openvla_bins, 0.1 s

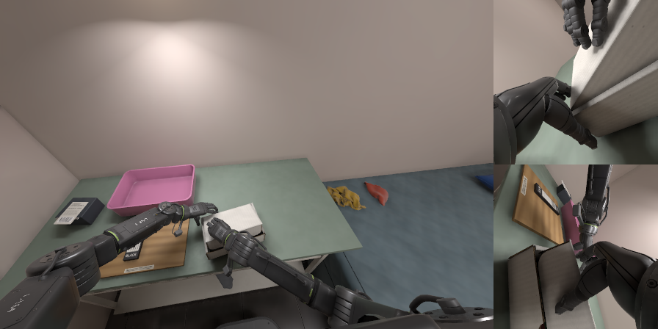R -107 274 648, -5 38 92, -85 -50 16, 81, tips 11 -11 103, 18 87 105, 4 90 106, -11 90 103, -24 88 86. L -182 249 766, 24 61 76, -83 53 -16, 81, tips 13 10 103, 17 -90 104, 3 -90 105, -10 -90 102, -24 -88 86. Base. Head -9 43. Camera 756, 0 -73 -68

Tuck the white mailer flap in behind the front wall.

128 129 129 128 128 128 226 128 128 128 128 128 128 128 128 128 128 128 128 128 128 128 128 128 128 128 128 128 255 128 128 128 128 128 128 128 128 128 128 128 128 128 128 128 128 128 128 128 128
